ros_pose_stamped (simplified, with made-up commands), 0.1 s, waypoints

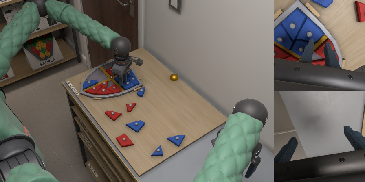R 622 -582 272, 0 0 -100, 0 100 0, 110. L 668 101 74, 0 0 -100, -88 -47 0, 25. Base. Camera 83 -834 1084, 42 58 -70, 81 -59 -1
right_pose: {position: {x: 0.6219, y: -0.5815, z: 0.2723}, orientation: {x: 0.000, y: 1.000, z: -0.001, w: 0.001}}
right_gripper: {position: 0.1100}
left_pose: {position: {x: 0.6678, y: 0.1006, z: 0.0742}, orientation: {x: -0.858, y: 0.513, z: 0.002, w: 0.002}}
left_gripper: {position: 0.0246}
base: {forward: 0.0000, left: 0.0000, turn_left: 0.000}

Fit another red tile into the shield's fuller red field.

right_pose: {position: {x: 0.6220, y: -0.5821, z: 0.2716}, orientation: {x: 0.000, y: 1.000, z: 0.001, w: 0.000}}
left_pose: {position: {x: 0.6331, y: 0.0000, z: 0.0696}, orientation: {x: -0.845, y: 0.535, z: -0.001, w: 0.000}}
base: {forward: 0.0000, left: 0.0001, turn_left: 0.001}
